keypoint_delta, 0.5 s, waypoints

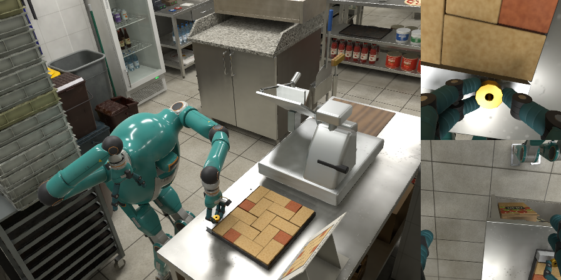R -426 929 1054, 0 100 0, 55 0 84, 126, tips 0 -75 146, 12 74 147, -12 74 147. L -108 1137 1099, 0 100 1, -57 0 -82, 21, tips 0 19 145, 12 -19 146, -12 -18 146. Base. Camera 1190, -6 56 83, 99 12 0

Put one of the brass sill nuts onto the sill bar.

R500500500i500500500 L500500502498500536503500461t500492497i500507498m500507498 B500500500
